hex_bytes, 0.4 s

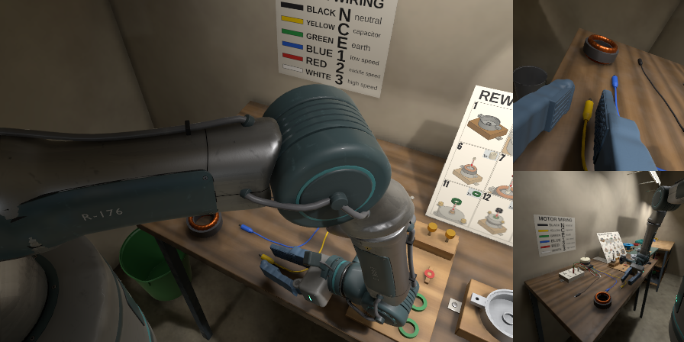R -15 694 423, -75 34 56, 58 -6 81, 28. Camera 1557, -6 72 69, 100 8 0

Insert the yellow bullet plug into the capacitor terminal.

7AD8008748128007DED1C
